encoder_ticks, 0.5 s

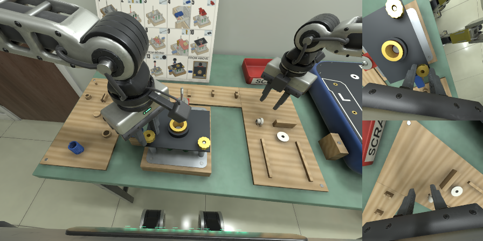R joints 99 52 -113 98 -87 74 92, 456 -269 55, 0 0 -100, -74 -68 0, 36. L joints 102 33 -101 131 -85 80 147, 292 82 115, -1 -1 -100, -77 63 0, 28. Torso joints 377. Base. Head 2 55. Camera 112 2 431, 57 2 -82, 3 -100 0
3174,2644,760,3166,1059,2886,3091,36,3207,2421,896,3536,1081,2953,3722,28,377,0,0,2048,2066,2674

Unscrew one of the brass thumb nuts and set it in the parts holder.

3184,2643,765,3209,1056,2895,3135,44,3222,2435,908,3541,1097,2966,3691,1,377,0,0,2048,2068,2673
